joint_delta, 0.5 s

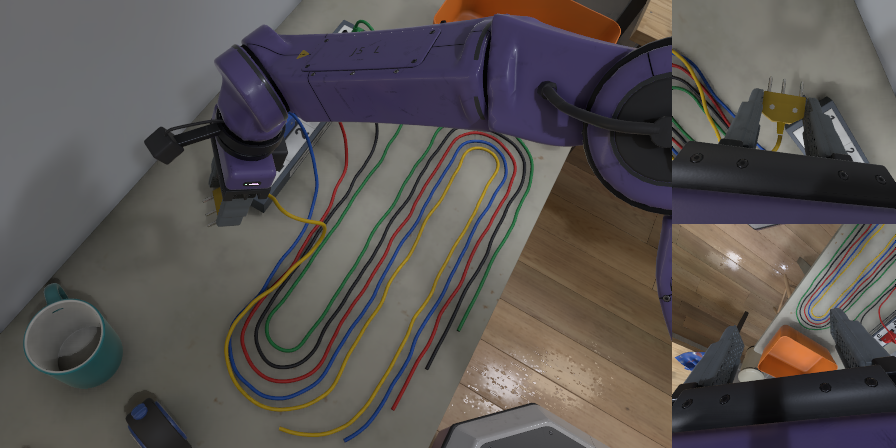R joints 144 4 65 81 114 104 -150, 420 50 359, 0 0 -100, 0 100 0, 94. L joints 119 3 -38 76 39 -54 -114, 538 527 85, -2 24 -97, 100 1 -2, 44. Torso joints 741. Camera 203 542 701, 40 -20 -89, -25 -96 10

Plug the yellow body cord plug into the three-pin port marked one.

L386672703138528135307496
